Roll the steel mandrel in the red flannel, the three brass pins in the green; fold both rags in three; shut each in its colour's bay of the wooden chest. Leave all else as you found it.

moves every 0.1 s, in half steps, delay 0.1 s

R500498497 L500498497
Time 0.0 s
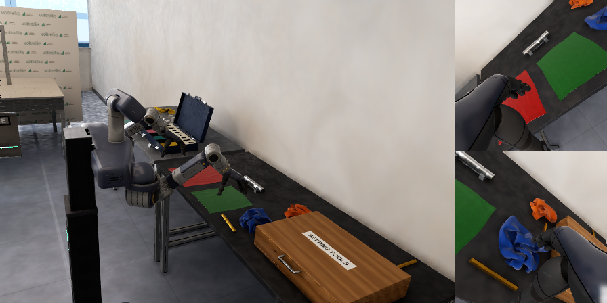C520 R519687632500600500590500544096t515488623i521606624m504606625r487607622l472604602e440686624 L442673702500600500410500456096t515512623i521394624m504394625r487393622l472396602e358663719

B500502500
B502507500
B503514500
R497500503 B505522500
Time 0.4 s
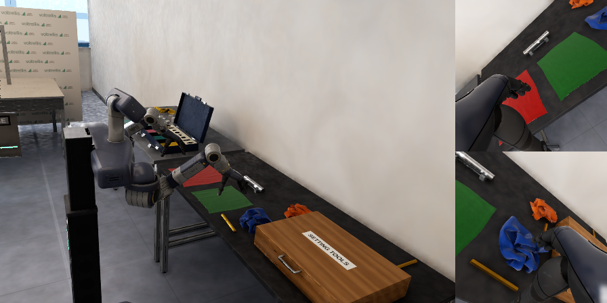C520 R518687634500600500590500544096t515488623i521606624m504606625r487607622l472604602e439685627 L442673704500600500410500456096t515512623i521394624m504394625r488393622l472396602e358663722

B507529499
B508535499
L497500500 B509541500
B510546500
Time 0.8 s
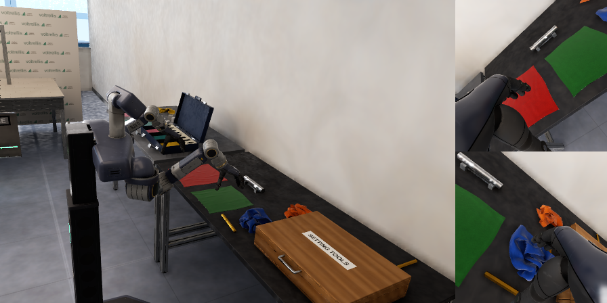C520 R515687650500600500590500543096t515488623i521606624m504606625r487607622l472604602e435685642 L439673720500600500410500456096t515512623i521394624m504394625r487393622l472396602e354663737

B511551499
B512555499
B513558499
B513560499
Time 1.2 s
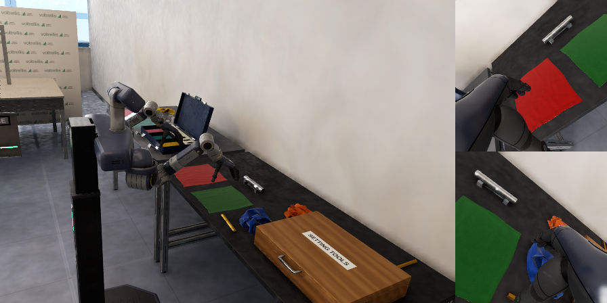C520 R509687674500600500590500543096t515488623i521606624m504606625r487607622l472604602e430686665 L433673744500600500410500457096t515512623i521394624m504394625r487393622l472396602e349663761

B514561499
B514562499
B514562499
B513562499
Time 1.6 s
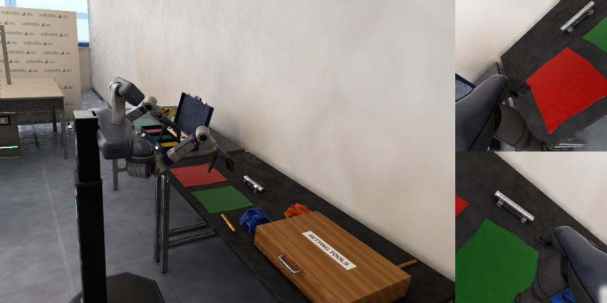C520 R503687701500600500590500543096t515488623i521606624m504606625r487607622l472604602e424686693 L427673771500600500410500457096t515512623i521394624m504394625r487393622l472396602e343663788

B513560500
B513557500
B512553499
B511549499
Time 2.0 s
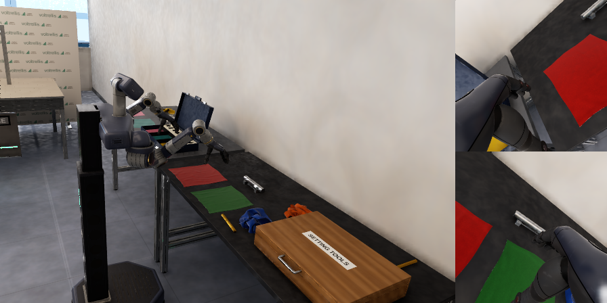C520 R497687726500600499590500543096t515488623i521606624m504606625r487607622l472604602e418685718 L421673797500600499410500457096t515512623i521394624m504394625r487393622l472396602e338663814

B510544499
B509538500
B507532500
B506526500
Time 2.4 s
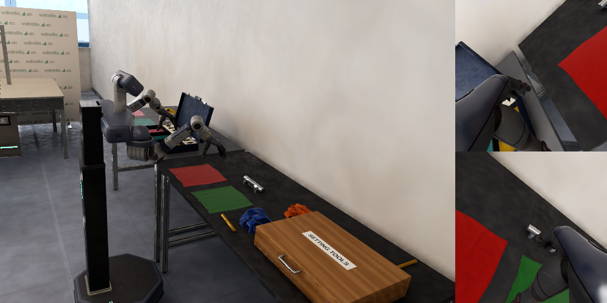C520 R493687743500600499590500543096t515488623i521606624m504606625r487607622l472604602e414685735 L418673814500600499410500457096t515512623i521394624m504394625r487393622l472396602e334662831

B504520499
B503513500
hold
hold
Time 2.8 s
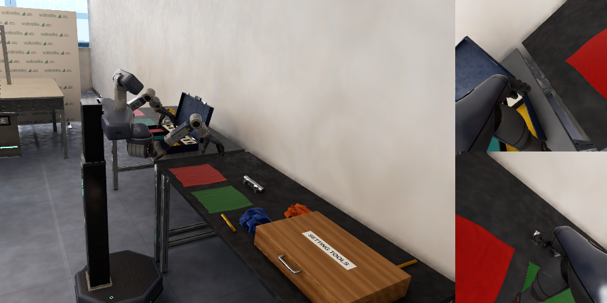C520 R492687749500600499590500543096t515488623i521606624m504606625r487607622l472604602e413685741 L416673820500600500410500457096t515512623i521394624m504394625r487393622l472396602e333662837

hold
hold
hold
hold
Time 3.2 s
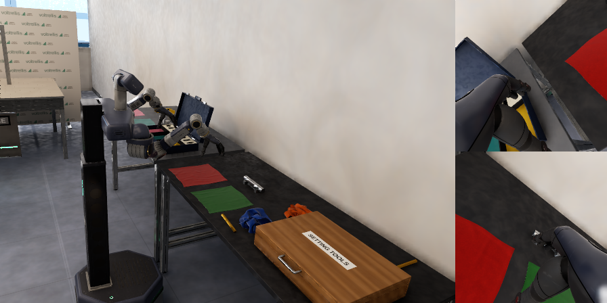C520 R492687749500600500590500543096t515488623i521606624m504606625r487607622l472604602e413685741 L417673819500600500410500457096t515512623i521394624m504394625r487393622l472396602e333663837

hold
hold
hold
R517500493t500507501i500493501m500492500r500493500l500495503
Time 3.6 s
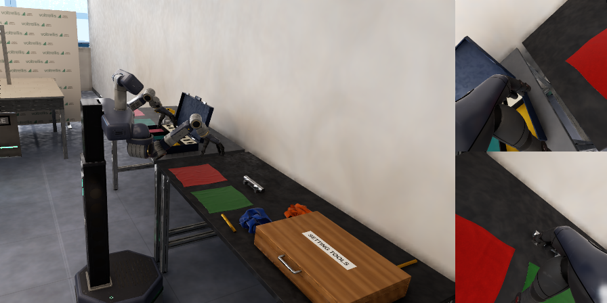C520 R492687749500600500590500543096t515488623i521606624m504606625r487607622l472604602e413685741 L417673819500600500410500457096t515512623i521394624m504394625r487393622l472396602e333663837

R536500489t500512501i500488501m500488500r500488500l500491505
R557500484500498500500t500512501i500487501m500488500r500488500
R571502480t500512500i500489500m500488500r500488500l501490504
R575504479501498499500t500505500i500498500m500499500r500494500l501495502
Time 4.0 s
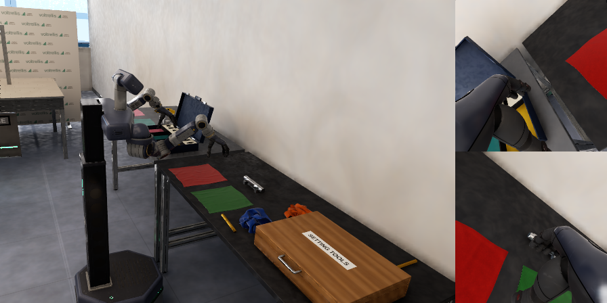C520 R504687746500600499590501543076t515501624i521591626m504593625r488593622l472595607e422683740 L417673820500600500410500457096t515512623i521394624m504394625r487393622l472396602e333663837

R574504480t500516500i500493500m500496500r500494500l501495502
R574506483501498499500t500503500i500499500m500499500e553478488
R571508486t500514500i500493500m500494500l500498501
R569508486501498499500t500496500i500500499m500497500
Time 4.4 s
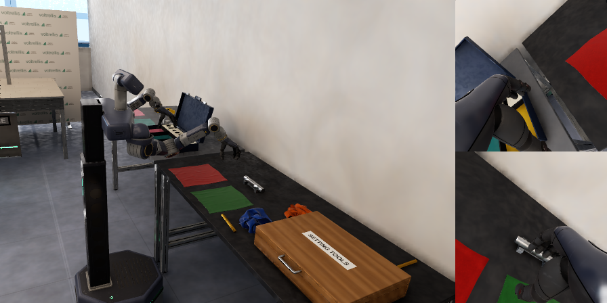C520 R520689743500600500589500545062t515511625i521587626m504589625r488587622l473590609e435678738 L416673820500600500410500457096t515512623i521394624m504394625r487393622l472396602e332663837

R569510486501498499500i500500499
R569512489501498499500i500502500
R567514490
R565520491501498499500
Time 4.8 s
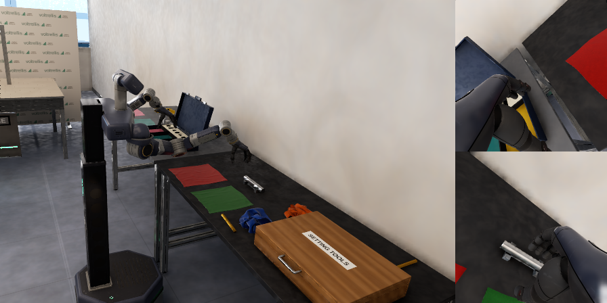C520 R536692741500600500589500546064t515508625i521587625m504587625r488587622l473590609e446675732 L417673820500600500410500457096t515512623i521394624m504394625r487393622l472396602e332663837

R562528494t500499500
R562538496501498499500
R559544497
R547540496501498499500
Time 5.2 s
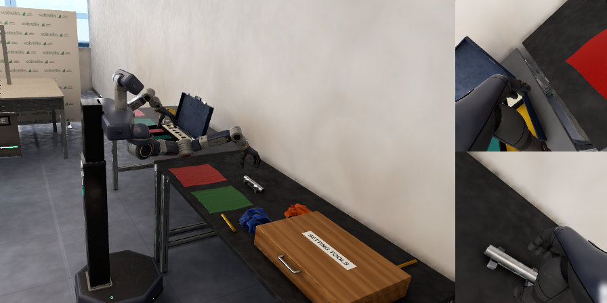C520 R550700740499600500588500548065t515507625i521587625m504587625r488587622l473590609e456673725 L417673820500600500410500457096t515512623i521394624m504394625r487393622l472396602e332663837

R531528498
R514514499
hold
R499500499
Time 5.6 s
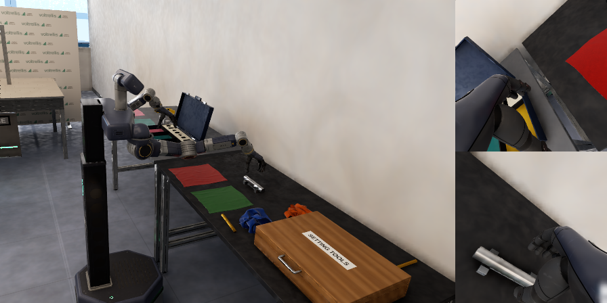C520 R555704740500600500588500548065t515507625i521587625m504587625r488587622l473590609e459673722 L417673819500600500410500457096t515512623i521394624m504394625r487393622l472396602e332663837

hold
R500500497t500503500i500496500m500496500r500496500l500497500
R501508499t500504500i500495500m500495500r500495500l500496500e503496500
R503520497m500495500r500495500
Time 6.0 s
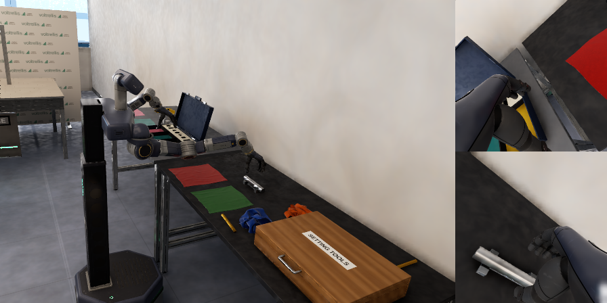C520 R555705741500600501588500548060t515509625i521584625m504584625r488584622l473586609e459673722 L417673820500600500410500457096t515512623i521394624m504394625r487393622l472396602e332663837

R504530498499498499500t500504500i500495500m500495500r500496500l500496500
R507540498t500504500i500497500r500497500
R506544500t500500499i500499500m500499500l500497500
R501544499t500507499i500496499m500498499
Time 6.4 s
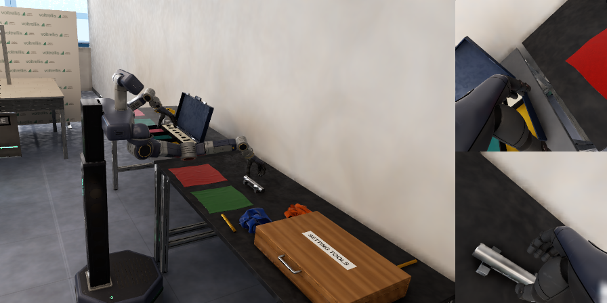C520 R556713741500600500587500549052t515513624i521580625m504580625r488580622l473582609e459676720 L417673820500600500410500457096t515512623i521394624m504394625r487393622l472396602e332663837

R500544497500500500500t500501500i500499500m500499500
R497542497t500506500i500497500m500498500
R499534499t500498500i500502500m500501500
R499524499i500501500m500501500
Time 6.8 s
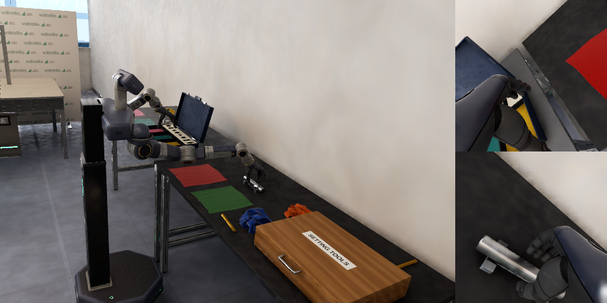C520 R556722741500600499587500549046t515517624i521578625m504579625r488580622l473582609e459680719 L417673820500600500410500457096t515512623i521394624m504394625r487393622l472396602e332663837

R498512496m500501500
hold
hold
hold
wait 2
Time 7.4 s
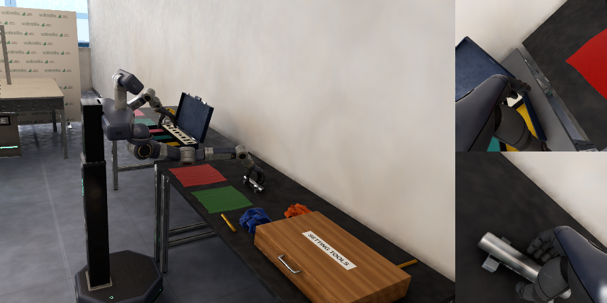C520 R556724741500600500587500549051t515514624i521579625m504580625r488580622l473582609e458681719 L417673820500600500410500457096t515512623i521394624m504394625r487393622l472396602e332663837

R498498496
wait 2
R497498497
hold
Rt500504500i500496500m500496500r500496500l500496500
Rt500505500i500495500m500495500r500495500l500495500
Ri500495500m500495500r500495500
Rt500504500i500495500m500495500r500495500l500495500
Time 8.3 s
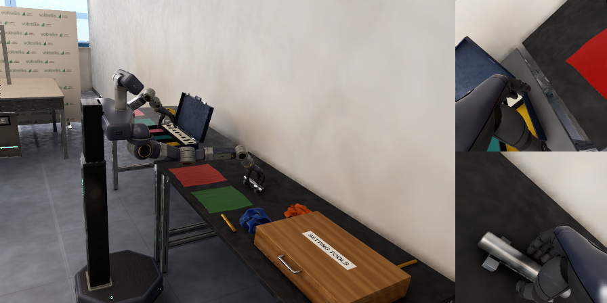C520 R556724741500600500587500549043t515517624i521575625m504576625r488576622l473578609e458681719 L417673820500600500410500457096t515512623i521394624m504394625r487393622l472396602e332663837

Rt500504500i500495500m500495500r500495500l500495500
Ri500496500m500495500r500495500l500495500
Rt500503500i500495500m500495500r500495500l500495500
Rt500503500i500495500m500495500r500495500l500495500
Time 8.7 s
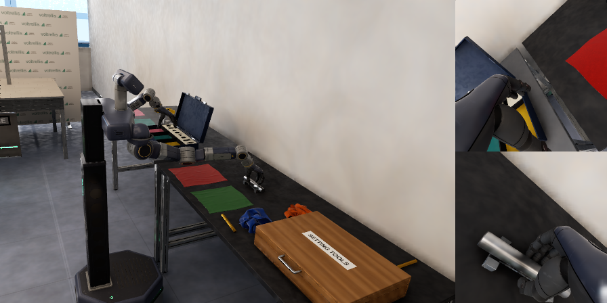C520 R556724741500600500587500549034t515521624i521570625m504570625r488570622l473572609e458681719 L417673820500600500410500457096t515512623i521394624m504394625r487393622l472396602e332663837

Rt500503500i501500500m499500500r500495500l500495500
Rt500504500i500501500m500501500r500495500l500495500
Rt500504500r500495500l500495500
Rt500504500r500495500l500495500
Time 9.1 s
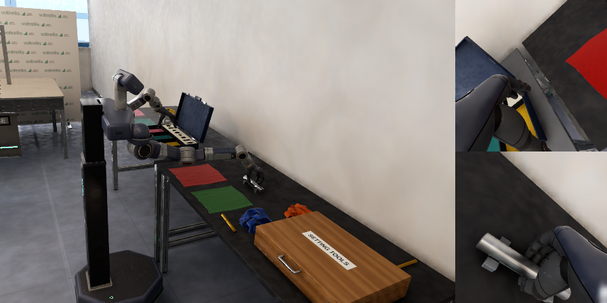C520 R556724741500600500587500549030t515525624i521569625m504569625r488565622l472566609e458681719 L416673820500600500410500457096t515512623i521394624m504394625r487393622l472396602e332663837

Rt500504499i500497499m500498499r500499499l500501500
Rt501516496i500490498m500494499r500499499l500502500
Rt503528490i499485495m500491497
Rt503530489i499486496r500495499
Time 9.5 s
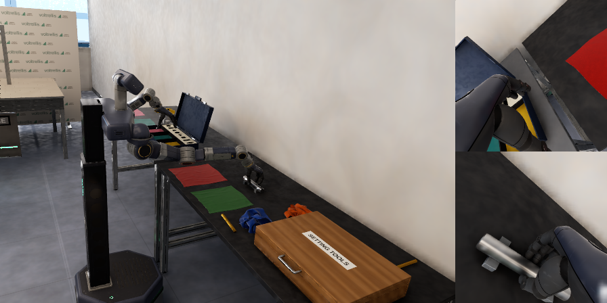C520 R556724741500600499587500549023t515527624i521565625m504566625r487565622l472565609e458681719 L416673820500600500410500457096t515512623i521394624m504394625r487393622l472396602e332663837

Rt503530488i499485495m500492497r501494498l500498500
Rt503529489
hold
hold
hold
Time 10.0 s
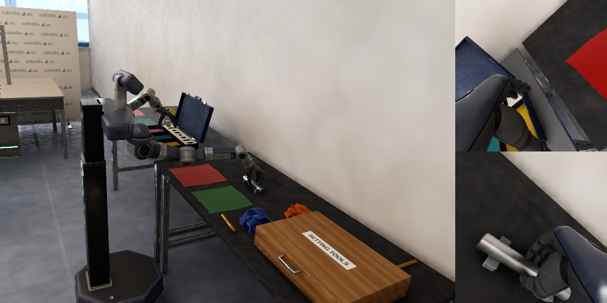C520 R556724741500600500587500549021t515529624i520564624m504565624r488564621l472563609e458681719 L416673820500600500410500457096t515512623i521394624m504394625r487393622l472396602e332663837

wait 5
R500494497
R501488499
R501478499
R499474499i500485495m501492498r500497499l500498500
R499478499t501507498i500495499m500497500r499500501
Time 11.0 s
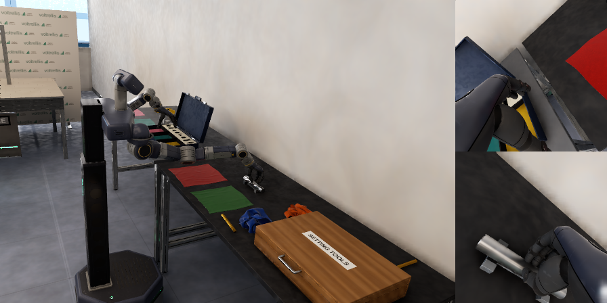C520 R557720741501600500587500549000t516545619i520557622m504560623r488560620l472563609e459680719 L416673820500600500410500457096t515512623i521394624m504394625r487393622l472396602e332663837

R500472497501502501500t501506499i500493499m500498501l500496500e503480505
R498470496t499486507i501505503m500503503l500496500
R497480497t499490506i501502502m500500503r500497501l500494500
Rt499493505i500500502m500499502r500496501l500494500
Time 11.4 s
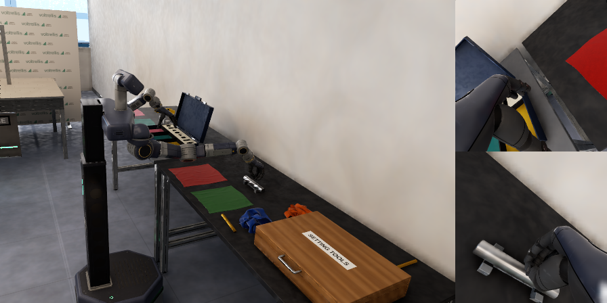C520 R557715741500600500588500548000t516543621i521558624m504558624r487560621l472559609e459676720 L417673820500600500410500457096t515512623i521394624m504394625r487393622l472396602e332663837

Rt500501501i500497500m500496500r500496500l501495500
Rt500504500i500495500m500495500r500494500
Rt500492500i500504500m500506500r500506500l499509500
Rt500482500i500514500m500511499r500514500l500515500
